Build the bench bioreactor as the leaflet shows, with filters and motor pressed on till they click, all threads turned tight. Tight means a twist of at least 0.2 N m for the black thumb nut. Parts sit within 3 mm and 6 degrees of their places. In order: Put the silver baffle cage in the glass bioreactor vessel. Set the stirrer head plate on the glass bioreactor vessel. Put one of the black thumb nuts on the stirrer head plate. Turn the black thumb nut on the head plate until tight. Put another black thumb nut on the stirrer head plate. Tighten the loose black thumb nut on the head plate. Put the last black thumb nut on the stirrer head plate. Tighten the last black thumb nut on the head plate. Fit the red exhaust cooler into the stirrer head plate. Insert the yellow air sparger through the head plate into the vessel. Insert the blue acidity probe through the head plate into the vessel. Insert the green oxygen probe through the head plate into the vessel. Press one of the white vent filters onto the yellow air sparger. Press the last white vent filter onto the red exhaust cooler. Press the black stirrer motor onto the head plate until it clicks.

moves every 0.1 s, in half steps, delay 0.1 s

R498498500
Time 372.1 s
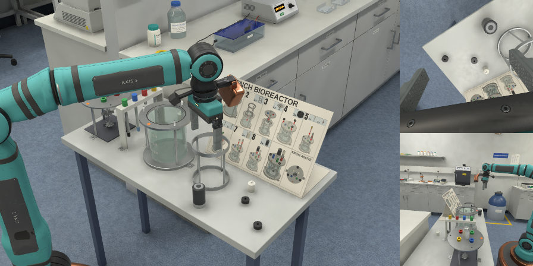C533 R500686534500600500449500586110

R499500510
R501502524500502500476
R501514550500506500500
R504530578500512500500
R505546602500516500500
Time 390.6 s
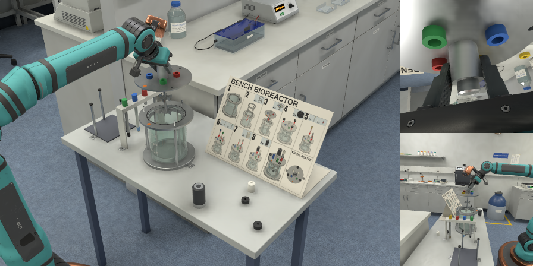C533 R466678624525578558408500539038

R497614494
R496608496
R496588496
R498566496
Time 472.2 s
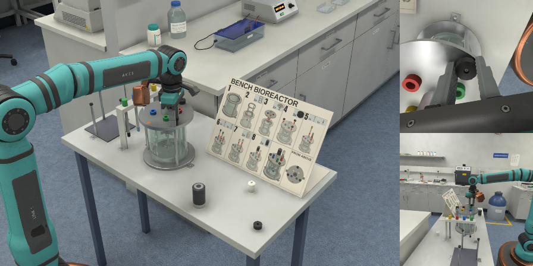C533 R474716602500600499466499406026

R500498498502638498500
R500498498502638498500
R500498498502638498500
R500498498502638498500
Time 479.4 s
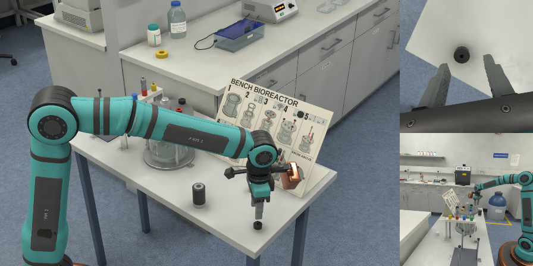C533 R538749524499600501488499599046

R502516496
hold
hold
hold
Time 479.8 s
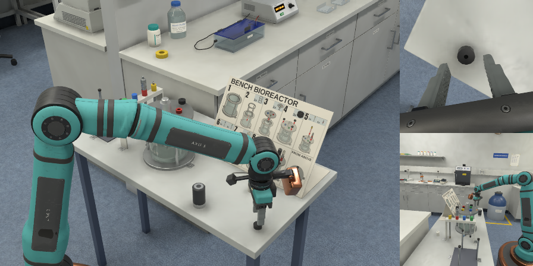C533 R539752523500600500488500599046

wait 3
R496496502
hold
hold
R496496502
hold
hold
R498510500
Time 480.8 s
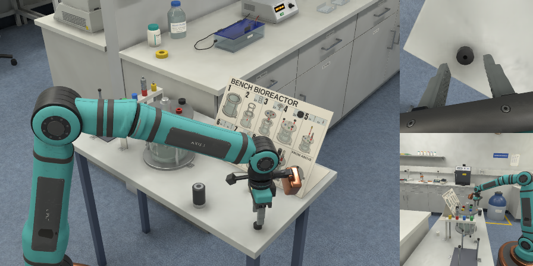C533 R539752523500600500488500599046

R498526498
R498542498
R498550498
R498542500
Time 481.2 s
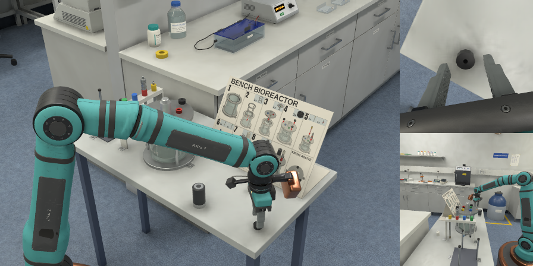C533 R539757523500600500488500599046

R498532500
R498518500
hold
hold
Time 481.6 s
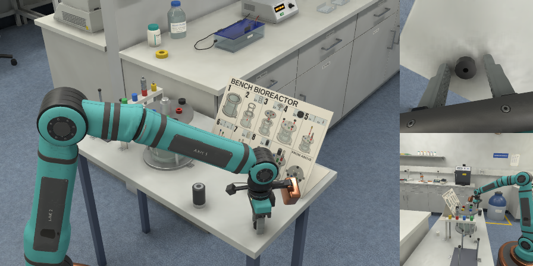C533 R539762523500600500488500599046

R498498500500500498460
R498496500500500500460
R498496500500500500467
hold
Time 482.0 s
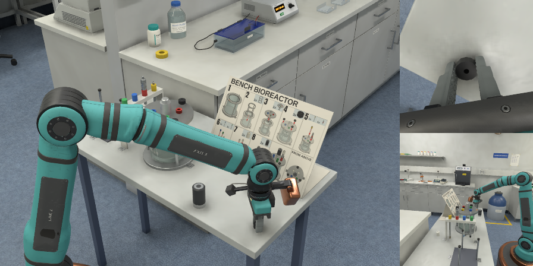C533 R538762523500600500488500599026

hold
hold
R498480502500496498500
R496460502500488498500
R493426507500474500500
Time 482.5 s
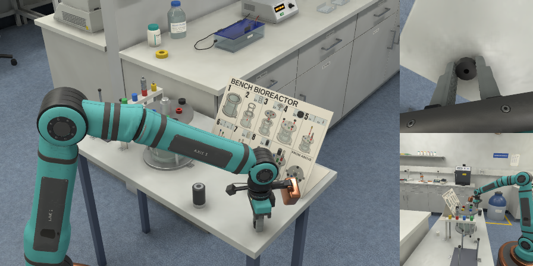C533 R539761523500600500487500599026

R487400511500460500500
R480376520500444500500
R473364529500432500500
R464360538500424500500
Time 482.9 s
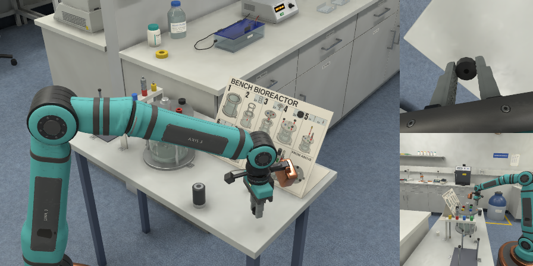C533 R537746525500600500465500594026

R457362547500418500500
R448370558500412500500
R439378567500406500500
R430390576500402502500
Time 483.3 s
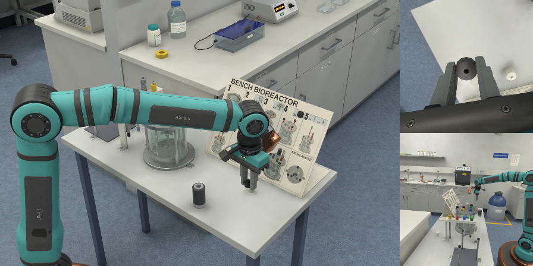C533 R530725532501600500428501569026

R421402585500398502500
R416416594500396502500
R410428600500394502500
R407444605500392502500
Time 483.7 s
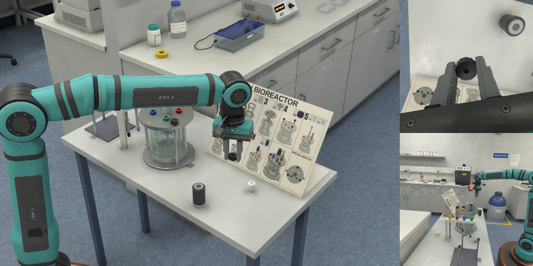C533 R518710546500600500402501520026

R401454607500390502500
R399468609500388500500
R397476612502388500500
R400484613502388502500
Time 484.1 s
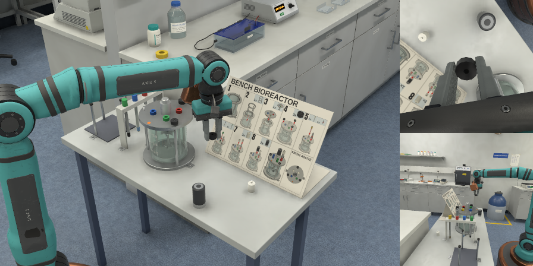C533 R503703562501600499408500461026

R400490613500388502500
R400496613500390502500
R398498614500392500500
R398500614500394502500
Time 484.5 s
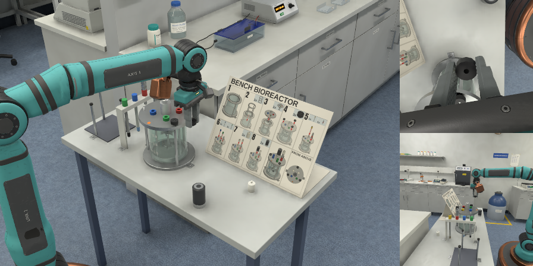C533 R488702580501600499446500416026

R398500614500396502500
R398500614500398502500
R398500614502402500500
R398502614502406500500
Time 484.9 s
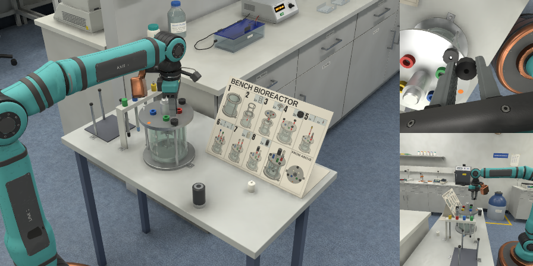C533 R472701598501600499500499400026

R397504612502412500500
R399510611500418502500
R401516609500424502500
R414526598500436502500
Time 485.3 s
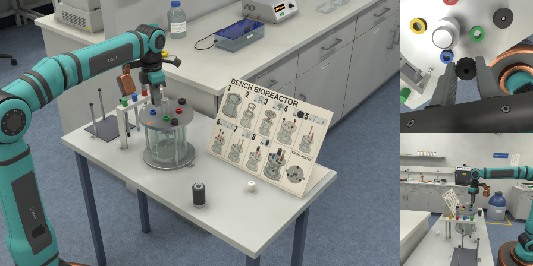C533 R456702615501600500546499411026

R430534580502448502500
R453540549502466500500
R475540525502480500500
R491530507
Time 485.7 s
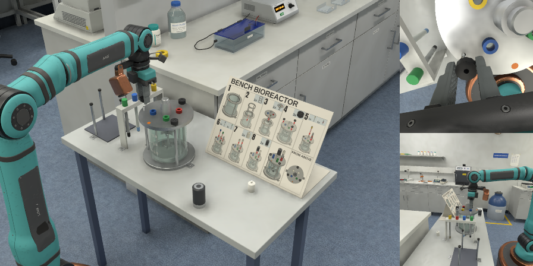C533 R446708627501600500569500427026

hold
hold
R498500498
hold
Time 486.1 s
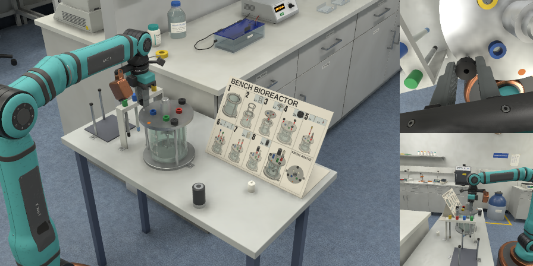C533 R445711628501600501571500429026

hold
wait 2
R502498496
hold
hold
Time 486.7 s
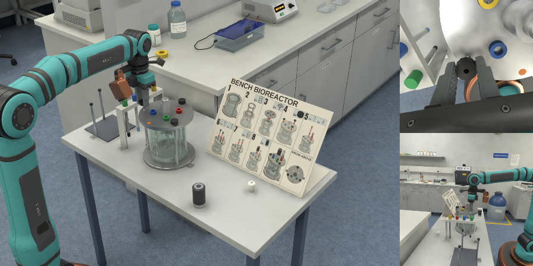C533 R445711628501600501570500429026

hold
R500496496
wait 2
R500500498
R500502498
R500506498
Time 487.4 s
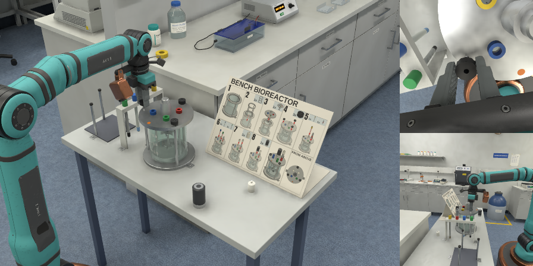C533 R445711627501600501570500429026

R500508496
R500512496
R500512496
R498514498
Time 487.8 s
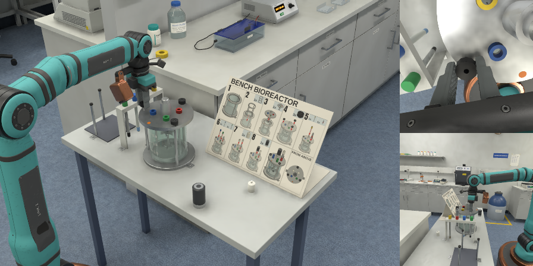C533 R445713627501600501570500429026

R498514498
R498512498
R500508498
hold
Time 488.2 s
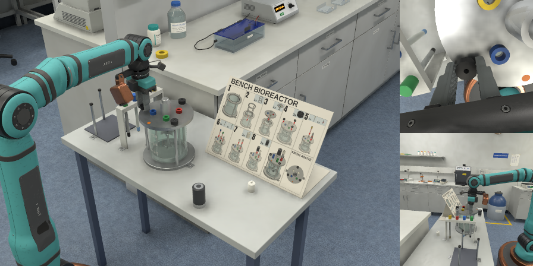C533 R445715627501600500570500429026

hold
R500504498500546500500
R500504498500590500500
R500504498500630500500
R500504498502646502500
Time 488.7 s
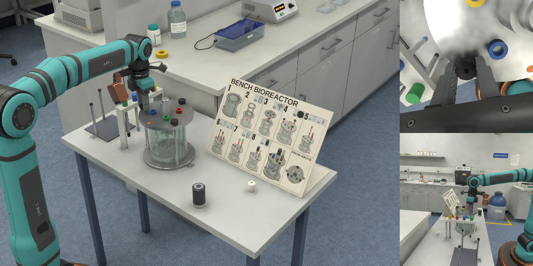C533 R445715627501600500550500413026

R500504498502650502500
R500504498502652500500
R500504498502652500500
R500504498502652500500
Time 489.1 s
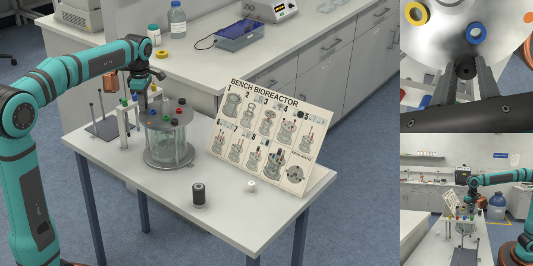C533 R445715627501600500472500404026

R500504498502652500500
R500504498502652500500
R500504498502652500500
R500504498504652500500
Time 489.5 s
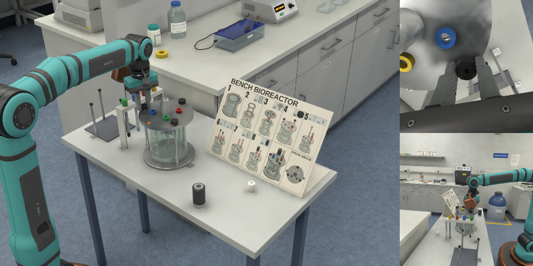C533 R445715627500600499411500455026

R500504498502652498500
R500504498502654498500
R500504498502654498500
R500504498502654498500
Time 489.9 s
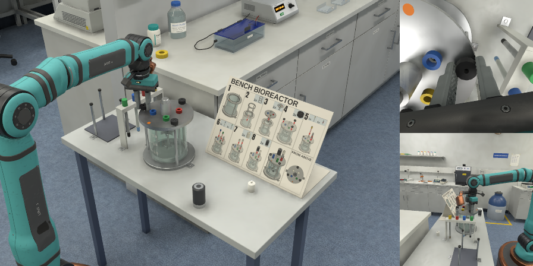C533 R445715627500600500406500535026

R500502498502652498500
R500502498502652500500
R500502498502652500500
R500502498500652500500
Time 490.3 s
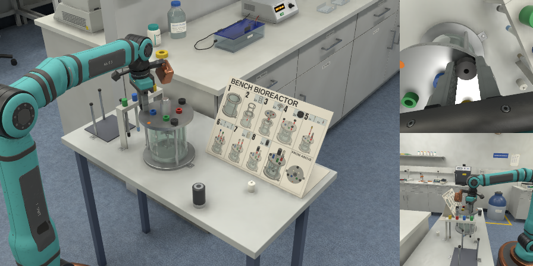C533 R445715627500600500462500592026

R500500498500652500500
R500500498502652500500
R500500498502652500500
R500498498502652500500
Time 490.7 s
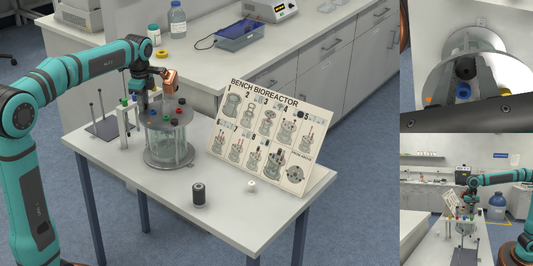C533 R445715627500600500542500591026

R500498498502652500500
R500498498500652500500
R500498498500652500500
R500496498502644500510
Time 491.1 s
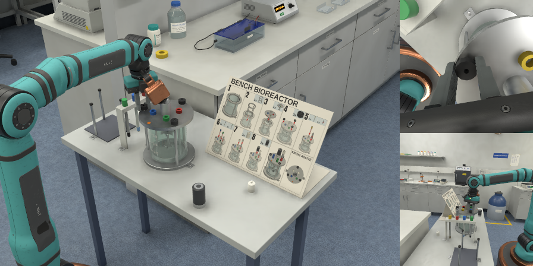C533 R445715627500600500595500531026

R500496498502606500500
R500496496500562500500
hold
R500498498500500500500
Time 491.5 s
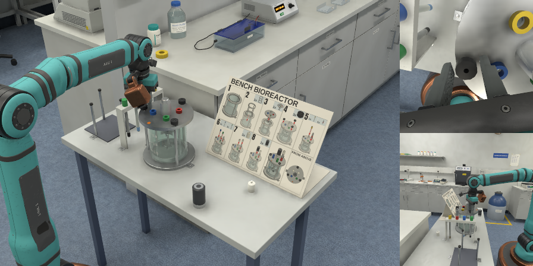C533 R445715627501600500597499476036

R500498498500454500500
R500498498500408500500
R500496498500370500500
R500496498500354500500
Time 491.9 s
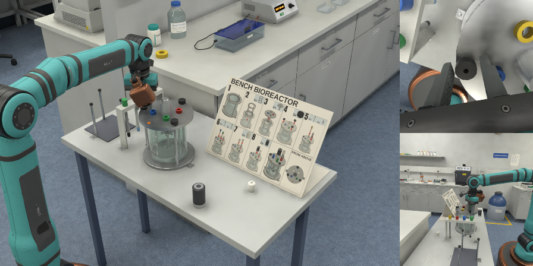C533 R445715627500600500600500501036

R498496498500350498500
R498498496500348498500
R498498496500348498500
R500498496500346500500
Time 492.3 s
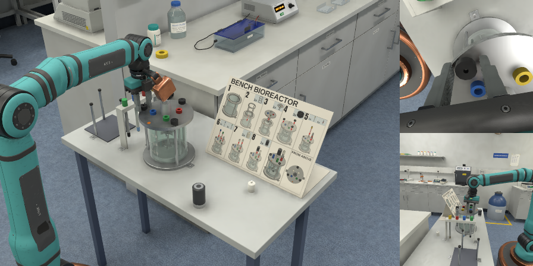C533 R445715627501600500568499574036

R500498498500346500500
R500498498500348500500
R500498498500348500500
R500496498500348498500
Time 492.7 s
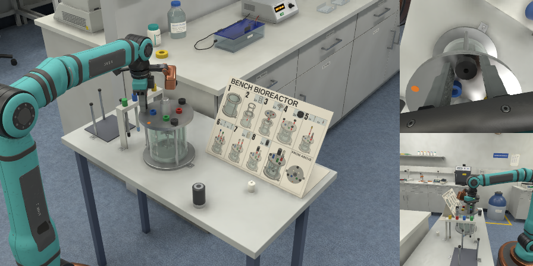C533 R445715627500600500491500600036

R500496498500346500500
R500496498500346500500
R500498496500348500500
R500498496500348500500
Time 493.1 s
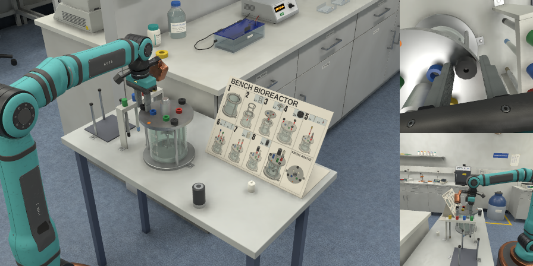C533 R445715628501600500420500560036

R498498496500348500500
R498496498500348500500
R500498498500348500500
R500498498500348500500
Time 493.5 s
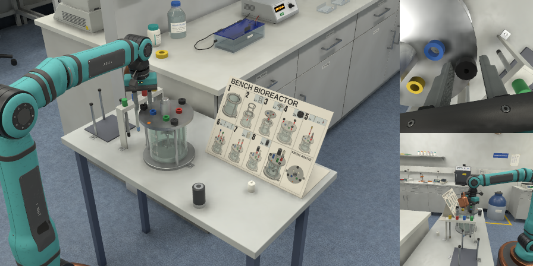C533 R445715627501600500402501482036

R500498498500346500500
R500498498498346500500
R500496498498346500500
R500496498498348500500
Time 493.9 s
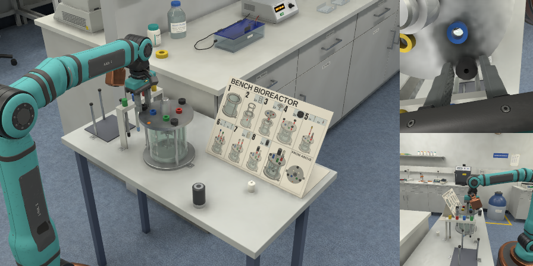C533 R445715627501600501448501415036

R500496498500348500500
R500498496500356500500
R500498496500394500500
R498498498500438498500
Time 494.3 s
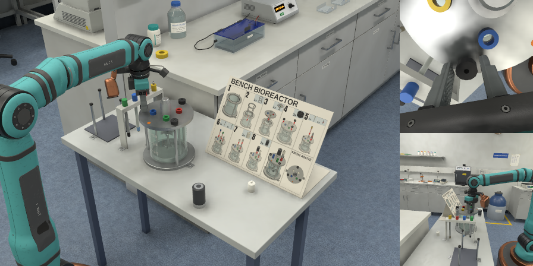C533 R445715627500600501526501403036

hold
R498498498500492500465
hold
hold
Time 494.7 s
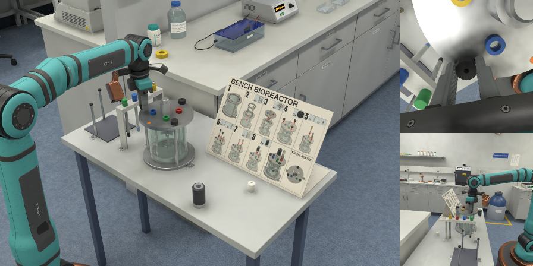C533 R445715627501600501543500410025

hold
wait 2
R500498498500546500500
R500498498500594500500
R500498498500632500500
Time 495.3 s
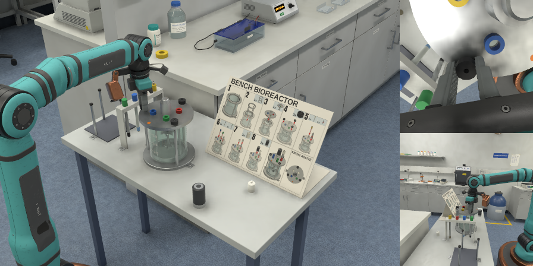C533 R445715627500600500534500406024

R500498498502648500500
R500498498502650500500
R500498498502652500500
R500498498502652500500
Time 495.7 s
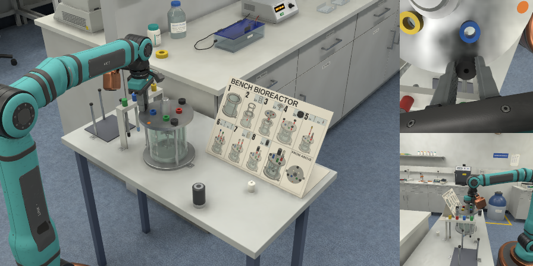C533 R445715627501600500457500410024

R500498498502654500500
R500498498502654500500
R500498498502654500500
R500498498502652500500
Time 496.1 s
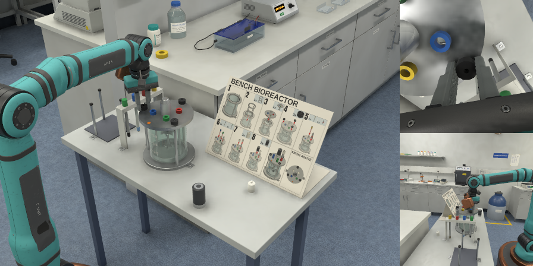C533 R445715627500600500404500471024

R500498498502652500500
R500498498502652500500
R500498498502654498500
R500498498502654498500
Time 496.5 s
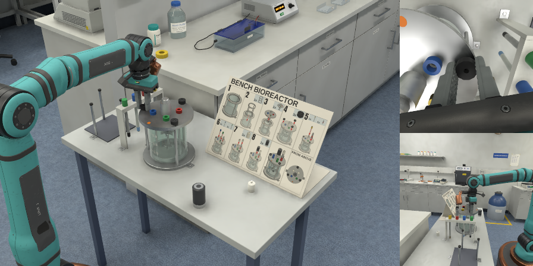C533 R445715627500600500414500551024

R500498498502654498500
R500498498502654498500
R500498498502652500500
R500498498502652500500
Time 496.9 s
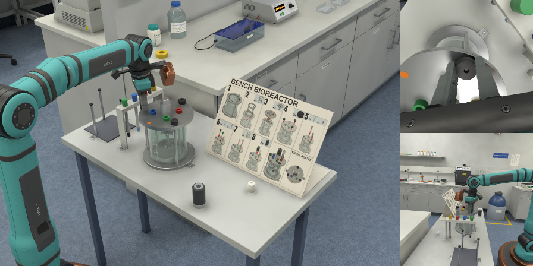C533 R445715627500600500480500598024

R500498498500652500500
R500498498500654500500
R500498498502654500500
R500498498502654500500
